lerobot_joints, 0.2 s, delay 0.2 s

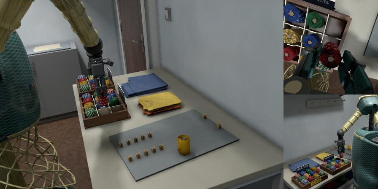R joints 134 16 51 128 117 50 71, 506 38 168, 0 -1 -100, 27 -96 1, 48. Torso joints 635. Base. Camera 721 -1089 630, -1 91 -41, 100 -3 -9
{"j1.pos": 133.8, "j2.pos": 15.7, "j3.pos": 51.2, "j4.pos": 127.5, "j5.pos": 116.6, "j6.pos": 49.9, "j7.pos": 71.5, "grip.pos": 43, "t1.pos": 635.5, "forward.pos": 0.0, "left.pos": 0.0, "turn_left.pos": 0.0}

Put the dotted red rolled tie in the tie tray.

{"j1.pos": 133.4, "j2.pos": 15.4, "j3.pos": 51.0, "j4.pos": 127.8, "j5.pos": 115.9, "j6.pos": 49.1, "j7.pos": 72.2, "grip.pos": 39, "t1.pos": 635.5, "forward.pos": 0.2, "left.pos": 0.0, "turn_left.pos": 0.0}
